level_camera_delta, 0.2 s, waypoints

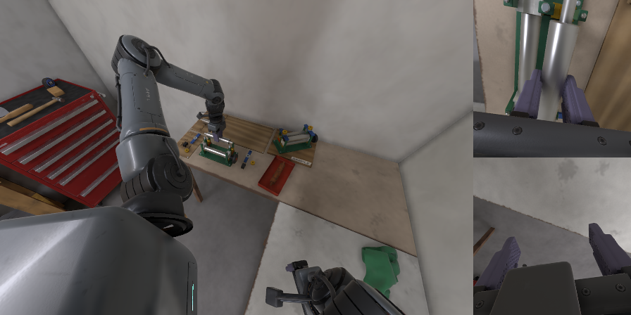R 154 511 -28, 0 100 0, 15 0 -99, 94. L -102 631 630, 0 100 0, 42 0 91, 29. Base. Head 82 52. Camera 754, 0 79 61, 100 0 0

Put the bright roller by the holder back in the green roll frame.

R500500501500500500500 L501535501500500500471 B500500500 E499500
